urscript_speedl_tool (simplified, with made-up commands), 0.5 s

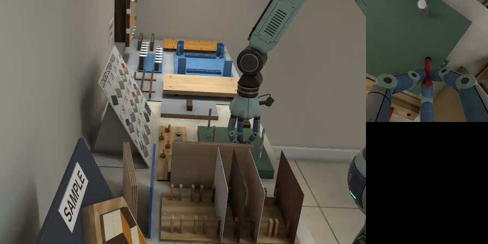R 207 577 1219, -1 100 2, 2 2 -100, 6, tips 0 -10 146, 10 6 146, -10 6 146. Base. Camera 671, 3 40 92, 100 -7 0

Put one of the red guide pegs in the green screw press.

speedl(in_tool([0.000, 0.000, 0.027, 0.00, 0.00, 0.00]), a=5)
rq_move(251)
set_thumb([0.000, 0.000, 0.000])
set_index([0.000, 0.000, 0.000])
set_middle([0.000, 0.000, 0.000])
set_base([0.000, 0.000, 0.000])
